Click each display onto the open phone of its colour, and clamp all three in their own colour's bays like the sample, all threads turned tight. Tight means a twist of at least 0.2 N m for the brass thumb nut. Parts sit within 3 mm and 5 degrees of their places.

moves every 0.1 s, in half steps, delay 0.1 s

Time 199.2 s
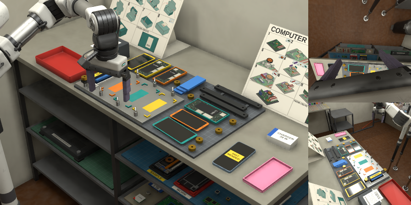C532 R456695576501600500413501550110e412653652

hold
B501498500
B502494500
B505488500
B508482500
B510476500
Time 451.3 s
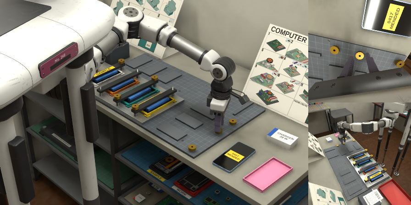C532 R546756616501600500465500406035e470674659

R500514500
R500510500
R500506500
hold
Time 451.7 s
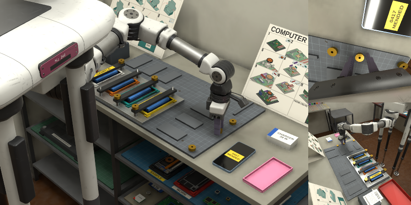C532 R546759616501600500465500406035e470676660

hold
R500500500500500500493
hold
hold
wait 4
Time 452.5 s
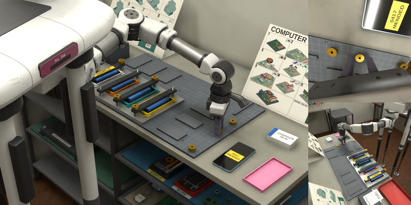C532 R546759616501600500465500406028e470676660

R500500500500500500493
hold
R500500500500500500493
hold
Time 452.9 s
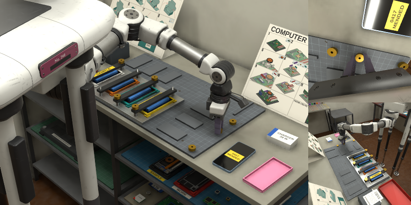C532 R546759616501600500465500406023e470676660

R500500500500500500493
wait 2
R500488500
R500472500
R500446500
R497428503500498500500
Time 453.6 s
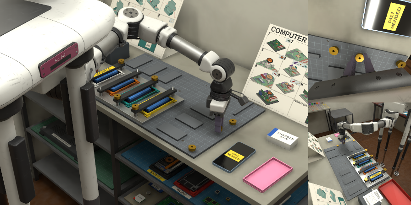C532 R546754616501600500465500406023e470674660

R490428516500492500500
R480440532500484500500
R468464550500474502500
R458486564500466502500
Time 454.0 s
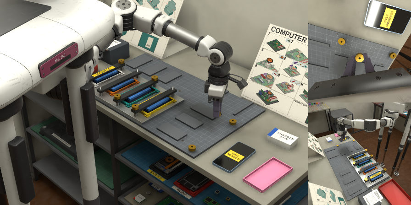C532 R543742620502600500472501404023e465668661

R455498572500462500500
R454500574500460500500
R454500575500460500500
R452502575500460502500
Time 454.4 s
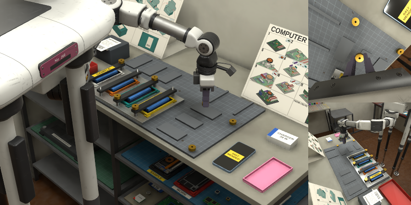C532 R534741635501600500498500400023e453665666

R452500575501460502500
R452500575502462500500
R454500574500462500500
R452502575500460500500
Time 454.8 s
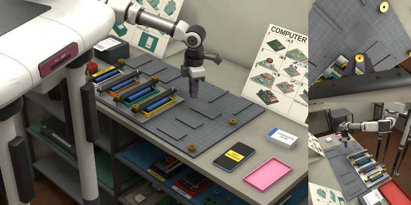C532 R524741650501600501525500403023e440663669

R454500575500460500500e443502507
R454500574500462500500
R457500568500464500500
R459504562502464500500
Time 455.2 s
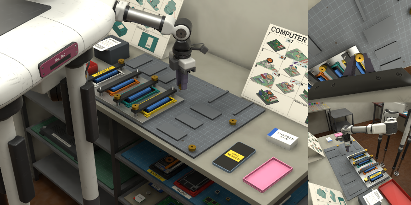C532 R514742666501600500553500415023e425663670

R467508552502466500500
R474514539500470500500
R487518522500476500500
R494518509500484500500
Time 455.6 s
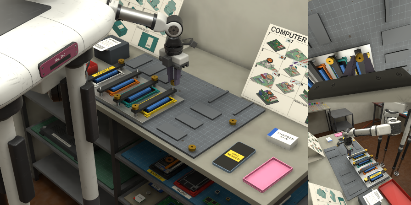C532 R508743674501600501569500428023e421663670

R500510502500492500500
R500504500
hold
hold
R500502498
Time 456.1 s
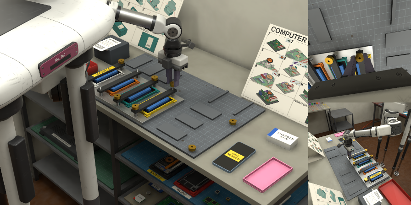C532 R508745675501600501573500432023e421664670

R499506498500498500500
R499508498
R500508500
R500508500
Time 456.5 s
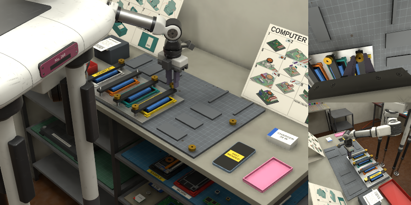C532 R508747674501600501573500432023e421664671

R500508500
R500506500
hold
hold
R500502498500542500490
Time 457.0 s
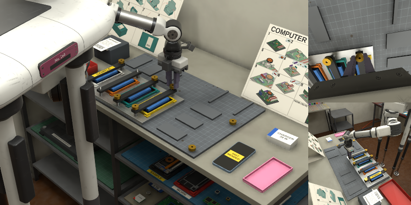C532 R508748675501600501573500432023e421665671

R500502498500584500500
R500502498500608500500
R500502498500610500500
R500502498502612500500
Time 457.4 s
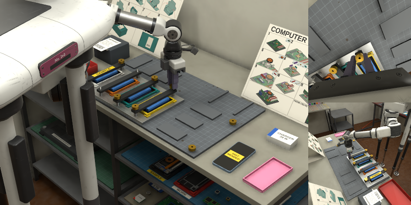C532 R508748675501600501536500407023e420667671

R500502498502612500500
R500502498500612500500
R500502498500612500500
R500502498500612500500
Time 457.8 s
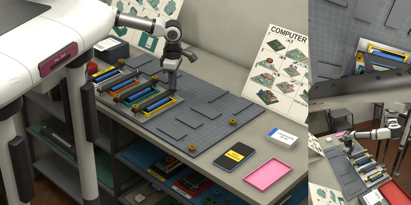C532 R508748675501600501462501408023e420671672

R500502498500610500500
R500502498500610500500
R500502498500612500500
R500502498500612500500
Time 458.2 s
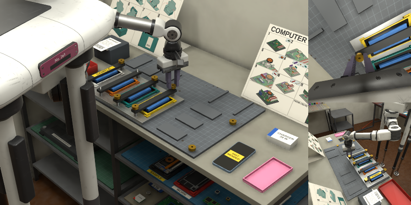C532 R508748675501600501405501469023e419674673

R500502498502610500500
R500502498502610500500
R500502498500612500500
R500502498500612502500
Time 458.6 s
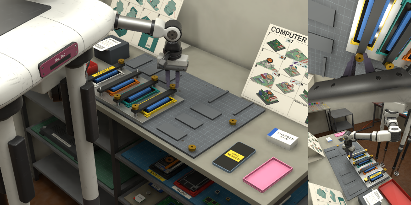C532 R508748675501600501406501534023e418676673

R500502498500610502500
R500502498500610500500
R500502498500604500510
R500502498500570500509
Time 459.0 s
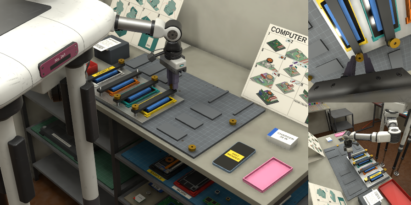C532 R508748675501600501456500590023e418678673

hold
hold
hold
hold
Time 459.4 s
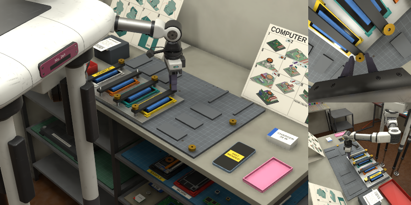C532 R508748674501600501485499599032e418679673

R500500500500492500500
R500500500500454500500
R500500500500412500500
R500500500500386500500
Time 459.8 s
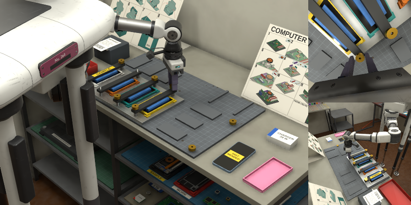C532 R508748674501600501465500594032e418678673

R500500500500380500500
R500500500500380500500
R500500500500380500500
R500500500498380500500
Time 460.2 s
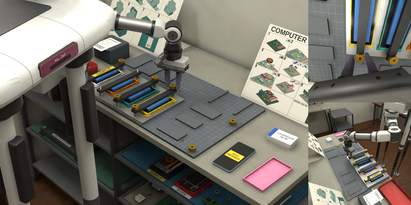C532 R508748674501600501408500538032e419676673

R500500500498380500500
R500500502500378500500
R500500500500378500500
R500500500500380500500
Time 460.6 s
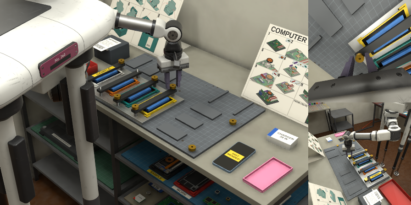C532 R508748675500600501410501456032e419674673

R500500500500380500500
R500500500500380500500
R500500500500380498500
R500500500500380498500
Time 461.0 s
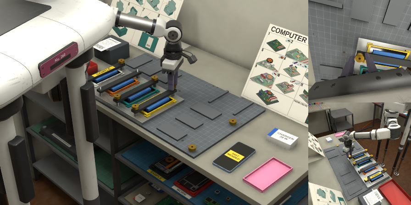C532 R508748675501600501482501402032e420670672

R500500500500380500500
R500500500500380500500
R500500500500380500500
R498500500500380500500
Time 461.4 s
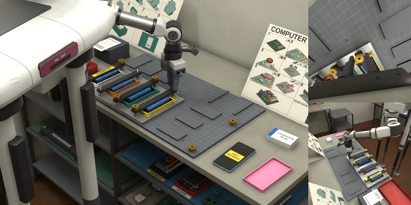C532 R508748675500600501561501421032e421666671

R500500500500380498500
R500500500500380498500e505484495
R500500500498378500500
R500500500498378500500e505490497
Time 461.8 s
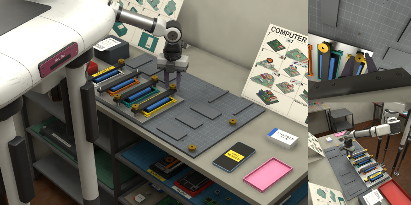C532 R508748674501600501600499493032e422662670

R500500502500380500500e498504501
R500500500500380500500
R500500500500380500500
R500500500500380500500
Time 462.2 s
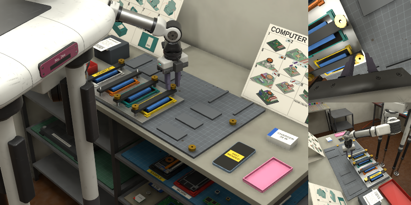C532 R508748675501600501572499569032e423660669

R500500498500388500500e506482493
R500500500500426500500
hold
R500500502500494500500
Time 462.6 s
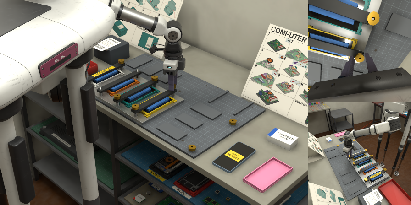C532 R508748675500600501527499596032e424658668

R500500500500500500481
hold
hold
hold
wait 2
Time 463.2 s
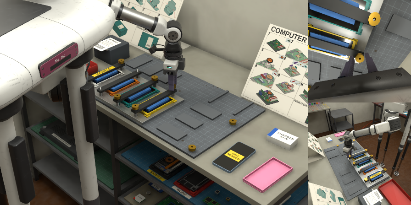C532 R508748675500600501527499596032e424658668

hold
hold
hold
hold
R500500500500546500500
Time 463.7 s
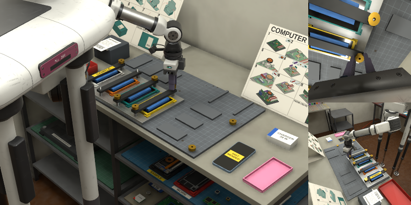C532 R508748675501600501527499596024e424658668

R500500500500592500500
R500500500500618500500
R500500500500620500500
R500500500500620500500
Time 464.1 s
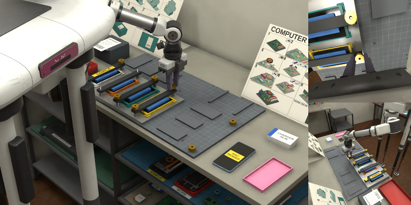C532 R508748675501600501577499564024e422661669

R500500500500620500500
R500500500500620500500
R500500500500620500500
R500500498502620500500
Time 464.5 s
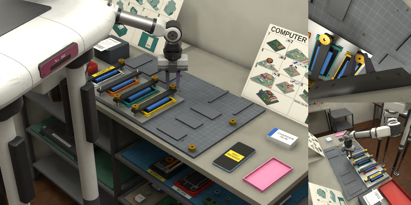C532 R508748675501600501599499486024e421666671

R500500498502620500500
R500500498500620500500
R500500500500620502500
R500500500500620502500
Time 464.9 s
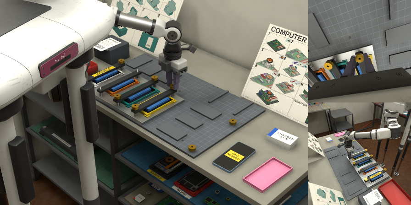C532 R508748675501600501556500417024e420670672

R500500500500620500500
R500500498500620500500
R500500498502620500500
R500500498500620500500
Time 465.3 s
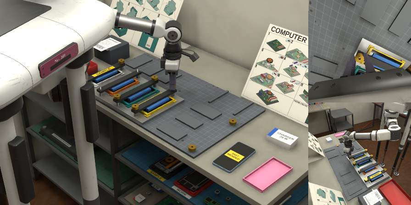C532 R508748675501600501476501403024e419673672

R500500500500620500500
R500500500500620500500
R500500500500620500500
R500500498500620500500
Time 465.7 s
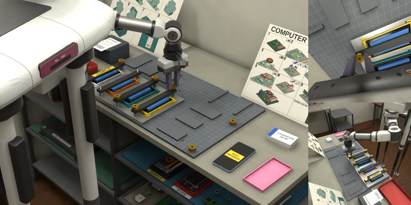C532 R508749675501600501412501452024e419676673

R500500498500620500500
R500500498500620500500
R500500500500620500500
R500500500500620500500
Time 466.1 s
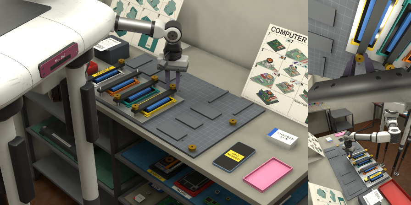C532 R508749675501600501410500543024e418678673

R500500498502620500500
R500500498502620500500
R500500498500612500510
R500500498500574500508
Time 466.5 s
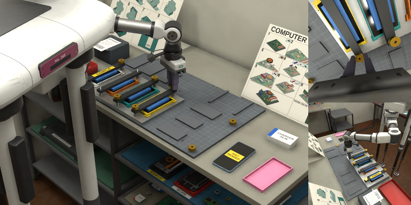C532 R508749675501600501461499592024e418680673

R500500498500532500500
hold
hold
R500500500
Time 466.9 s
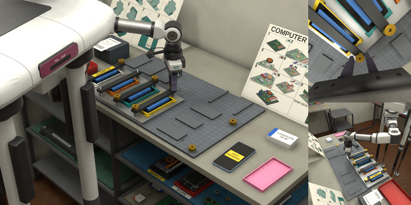C532 R508749674501600501483499599032e418680673

R500500502500492500500
R500500502500452500500
R500500500500410500500
R500500500500386500500
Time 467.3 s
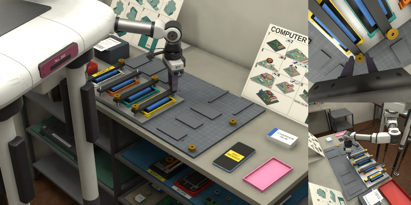C532 R508749675501600501454500589032e418680673

R500500500500380500500
R500500500500378500500
R500500500498380500500
R500500500498380500500
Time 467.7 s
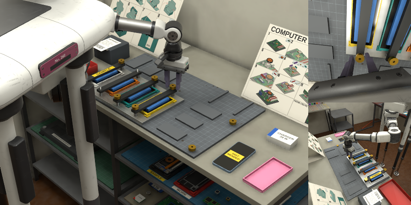C532 R508749674501600501403500526032e419677673

R500500500500380500500
R500500500500380500500e498496500
R500500500500380500500
R500500500500378500500
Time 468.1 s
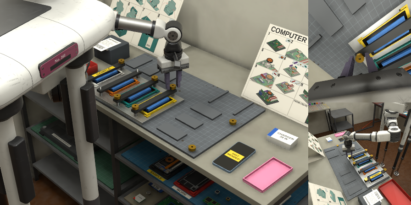C532 R508749675500600501416501445032e419676673

R500500500500380500500
R500500500500380498500
R500500500500380498500
R500500500500380500500
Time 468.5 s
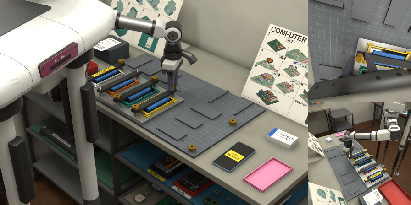C532 R508749675501600501485501401032e419673672

R500500500498380500500
R500500500500380500500
R500500500500380500500
R500500498500380500500
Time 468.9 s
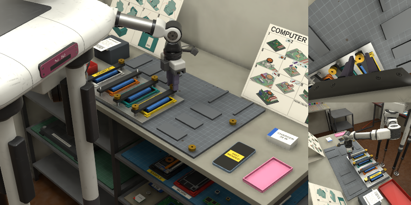C532 R508749675500600501554501416032e420671672

R500500500500378500500
R500498500500378500500
R500500500500380498500
R498500501500380500500
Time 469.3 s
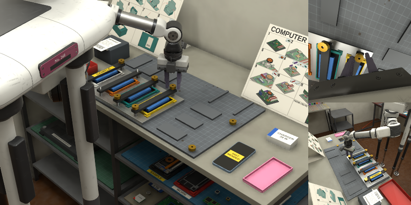C532 R508749674501600501599500485032e421667671

R500500500500380500500e503484497
R500498500500380500500
R500500500500380500500
R500500500500380500500
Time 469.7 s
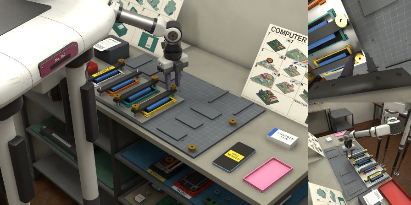C532 R508749675500600501578499563032e422663670

R500500500500388500500
R500500500499426498500
R500500500500468500500
R500500500500494500500
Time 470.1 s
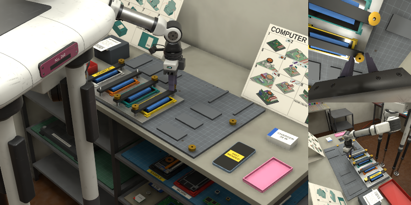C532 R508749675501600501525499597032e423659669

R500500500500500500480
hold
hold
hold
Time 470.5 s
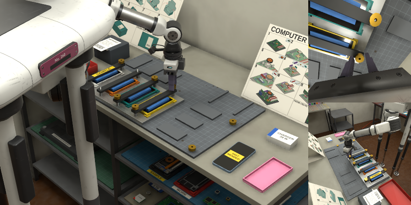C532 R508749675501600501524499597032e423658669

hold
hold
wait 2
R500500500500548500500
R500500498500594500500
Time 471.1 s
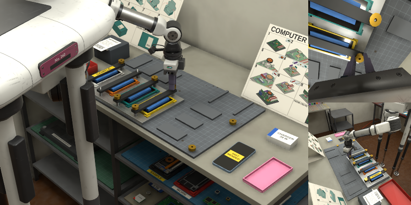C532 R508749675501600501534499594023e423659669

R500500498500618500500
R500500498500620500500
R500500498500620500500
R500500498502620500500
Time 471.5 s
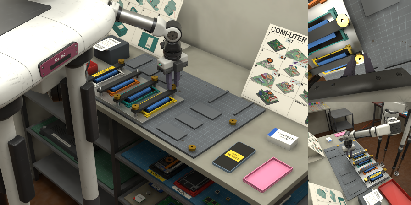C532 R508749675501600501588499548023e422663670

R500500498502620500500
R500500498500622500500
R500500498500622500500
R500500498500620500500
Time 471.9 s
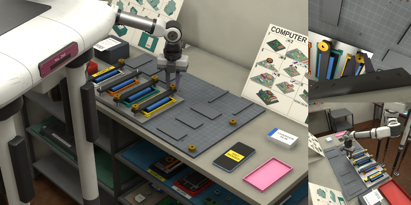C532 R508749675501600501590500457023e420668671

R499500498500620500500
R499500498500620500500
R499500498502620500500
R499500498502620500500
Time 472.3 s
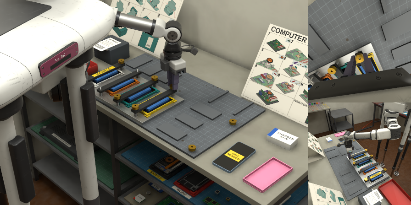C532 R508749675501600501530500404023e419671672

R499500498501622502500
R498500500501622502500
R498500500501620502500
R498500500500620500500
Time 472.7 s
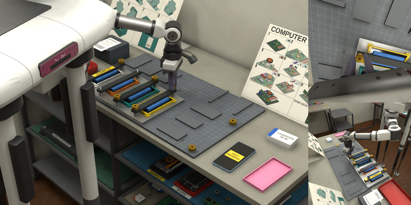C532 R508749675501600501457501410023e419673672

R500500500500620500500
R500500500502620500500
R500500500502620500500
R500500500502622500500
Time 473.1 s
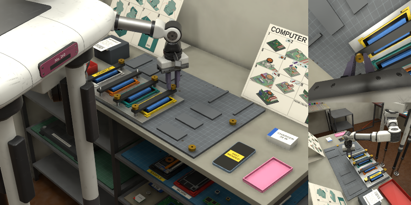C532 R508749675501600501402501481023e419677673

R500500500502622500500
R500500500502620500500
R500500500502620500500
R500500500500620500500
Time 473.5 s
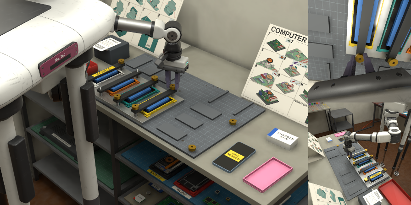C532 R508749675501600501420500560023e418678673

R500500500502620500500
R502500500502614500510
R502500500502574500500
R502500499500532500500
